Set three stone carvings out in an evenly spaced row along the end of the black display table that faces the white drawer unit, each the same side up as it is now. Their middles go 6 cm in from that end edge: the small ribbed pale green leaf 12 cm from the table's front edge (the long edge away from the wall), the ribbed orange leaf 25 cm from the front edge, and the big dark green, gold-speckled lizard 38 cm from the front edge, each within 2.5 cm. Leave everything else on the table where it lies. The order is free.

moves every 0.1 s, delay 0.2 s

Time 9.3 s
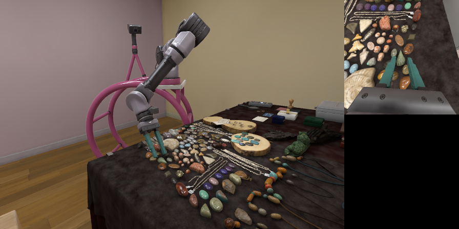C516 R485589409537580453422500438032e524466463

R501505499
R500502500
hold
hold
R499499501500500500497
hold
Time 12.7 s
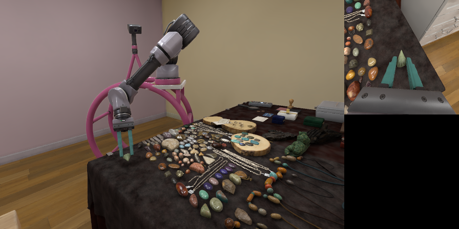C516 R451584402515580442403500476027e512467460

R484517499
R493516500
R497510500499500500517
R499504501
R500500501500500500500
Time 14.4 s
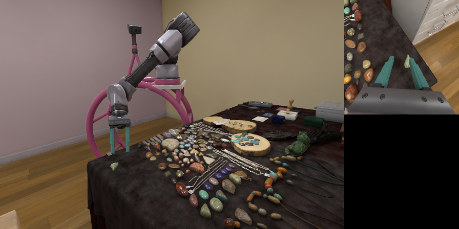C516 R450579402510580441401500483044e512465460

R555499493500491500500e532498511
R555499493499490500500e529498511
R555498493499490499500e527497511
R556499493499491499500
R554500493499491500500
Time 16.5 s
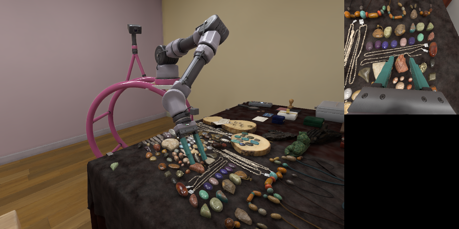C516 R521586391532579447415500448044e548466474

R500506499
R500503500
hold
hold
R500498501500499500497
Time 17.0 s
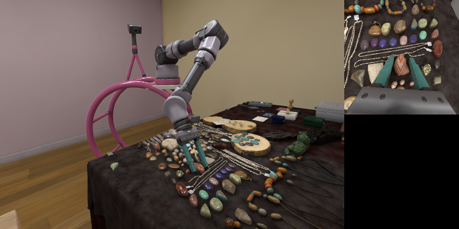C516 R522592389532579447415500448044e547471473

R500498501500499500497
hold
hold
R499498501500500500497
hold
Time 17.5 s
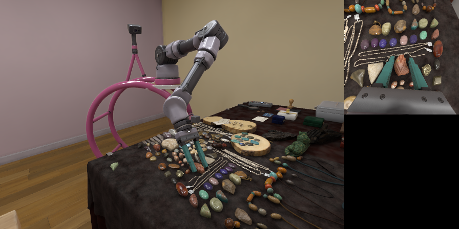C516 R522592389533579448415500447041e547471473

R499498501500500500497
hold
R499499501499500499497
hold
R500498501500500500497
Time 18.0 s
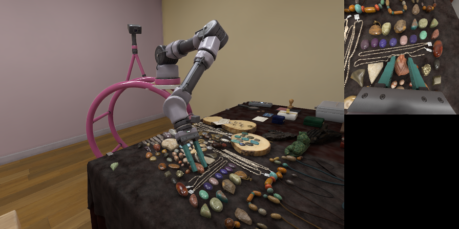C516 R522591389533579448415500447034e547471473

R501495501500500500497
R500491501500500500497
R498486500500500500497
R498482500500500500497
R496483500500500500497
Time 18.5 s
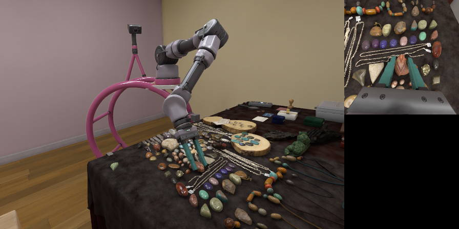C516 R522589390533578447415500447034e547470473

R495487500500500500497
R496492500500500500497
hold
R499498501500500500497
hold
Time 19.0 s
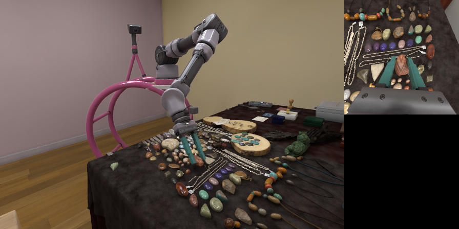C516 R520584389533579448415500447034e546464473

R498498500
R491498498500501500500e497504497
R480498496500502500500e492505494
R468498492500505500500
R458497489499508500500
R452497487499510500500
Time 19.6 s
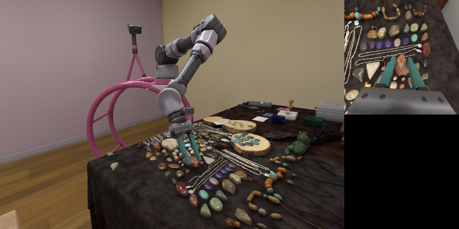C516 R515583388532579447414500449034e544465472

R449497487500512500500
R449498487500512500500
R449498487500511500497e476509488
R449497486500511500500e476510489
R451498487499511500500
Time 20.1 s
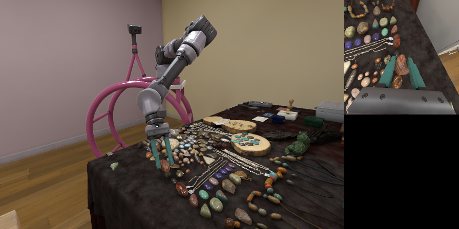C516 R489583380521579442406500467034e532467466

R457502489499509500500
R465508491500507500500
R477514495
R487517498500501500497
R495514500
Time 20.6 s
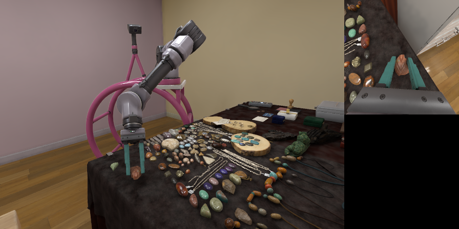C516 R466585374511579439402500482034e519473460

R497509500499500500539
hold
R500500501
hold
hold
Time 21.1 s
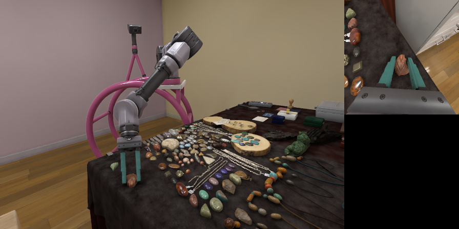C516 R464591374511578439402500482034e515479459

hold
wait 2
R499485504
R499471508e507479504
R502459512500499500500e510469506
R510456515500496500500e512463509
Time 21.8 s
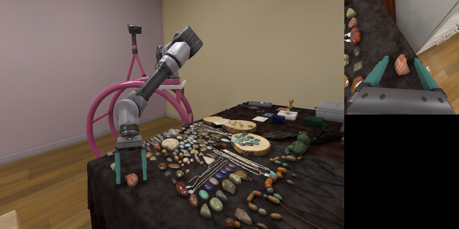C516 R464588374511578439402500482073e517474460

R527465516500493500500
R543481517500490500500
R553492517500488499500
R555495517500488499500
R555497517500487500500e526492514
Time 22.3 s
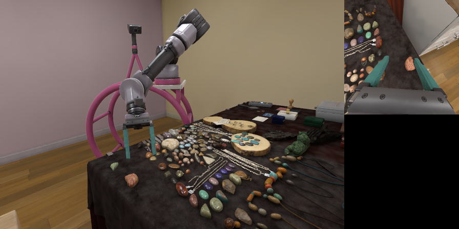C516 R475572381517578440404500473073e525461465

R555497517500487500500e526493514
R554497517500487499500e523492514
R555496517500487499500
R555496517500487499500
R555496518500487499500
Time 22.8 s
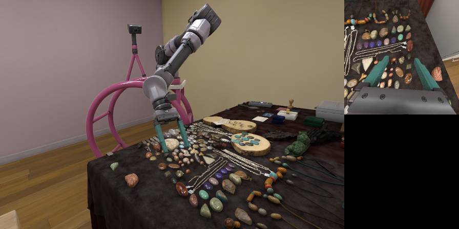C516 R505571390531578445413500452073e539455472

R554496517499487499500
R554496517499487499500
R554497517500487499500e520497516
R554496517500487500500
R554496517500487500500
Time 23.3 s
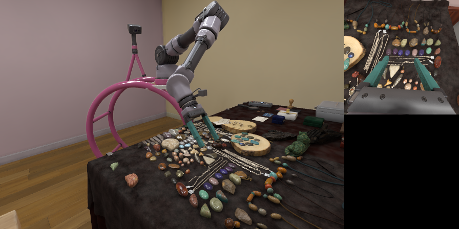C516 R535570398544577453427501432073e549450480

R554496517500487499500
R554496517499487499500
R554496517499487499500
R554496517500488499500
R553496517500488499500e516503514
